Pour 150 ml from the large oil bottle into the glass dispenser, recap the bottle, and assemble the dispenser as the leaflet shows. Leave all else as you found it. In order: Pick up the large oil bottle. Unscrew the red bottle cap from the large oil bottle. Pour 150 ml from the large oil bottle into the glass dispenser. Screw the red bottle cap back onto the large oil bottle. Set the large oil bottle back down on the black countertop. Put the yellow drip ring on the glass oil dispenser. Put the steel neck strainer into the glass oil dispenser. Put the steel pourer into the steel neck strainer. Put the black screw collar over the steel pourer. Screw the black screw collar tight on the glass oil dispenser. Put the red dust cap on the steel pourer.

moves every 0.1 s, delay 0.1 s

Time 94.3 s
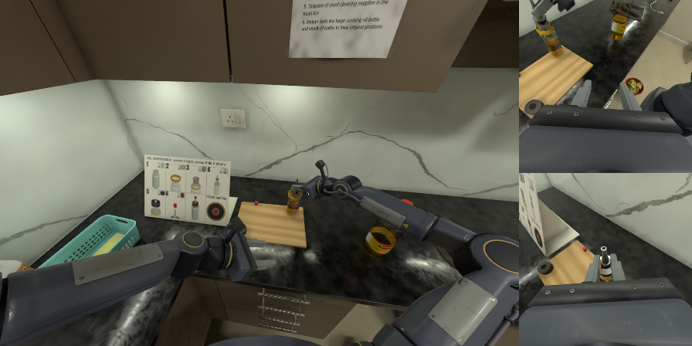C537 R536627390446553565577500564018e613590288 L504622312575558531539498408053e416543246

R500504499
R499504499
R499504499
R499502499
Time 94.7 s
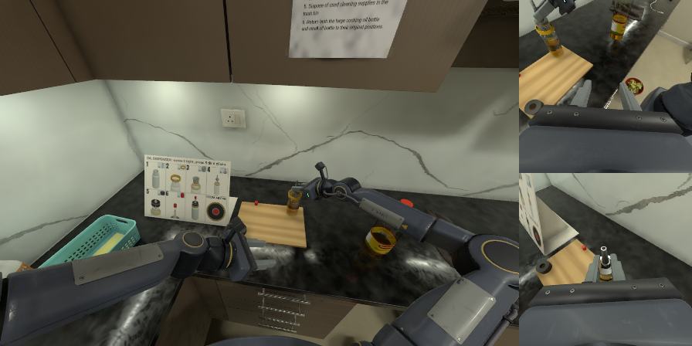C537 R536629391446553565577499564018e613591288 L504622312575558531539498408053e416543246

R500499499
hold
hold
hold
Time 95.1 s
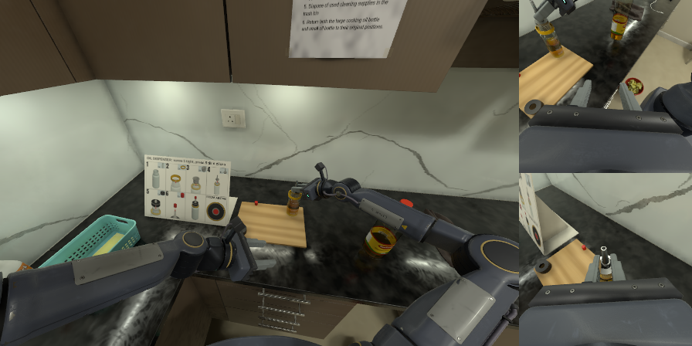C537 R537629391446553565577500564018e613591288 L504622312575558531540498408053e416543246

hold
hold
R499499499500500500521
hold
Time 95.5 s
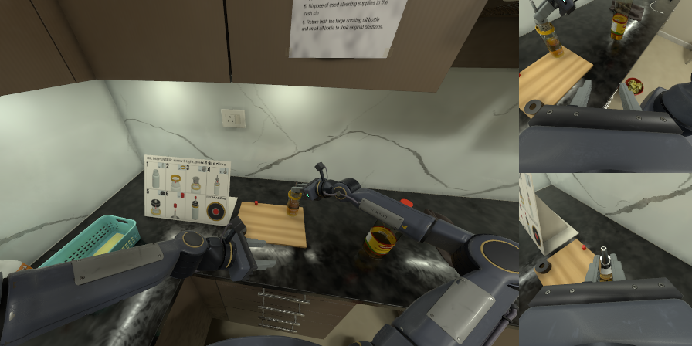C537 R537629391446553565577500564018e613591288 L504622312575558531539498408053e416543246

hold
R500499498
hold
hold
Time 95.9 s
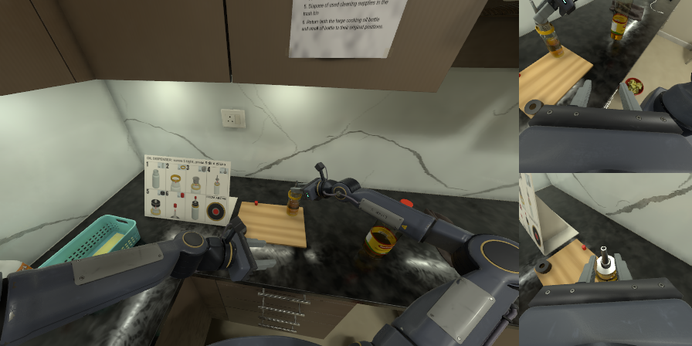C537 R537629390446553565577500564039e613591288 L504622312575558531539498408053e416543246

hold
hold
R501498497
R504497493
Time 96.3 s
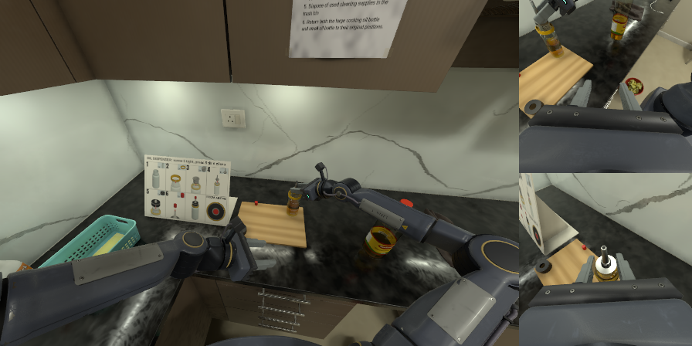C537 R537629390446553565577500564039e613591288 L504622312575558531540498408053e416543246

R509495488
R512493483
R509493480499499498500
R503495478498498496537
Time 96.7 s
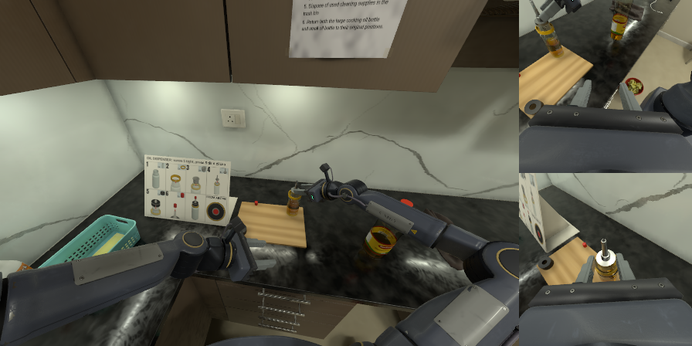C537 R541627385446553565577499564039e616589281 L504622312575558531539498408053e416543246

R491497476497497493500
R479500473495495488500
R466504472493492484500
R459510473492491481500
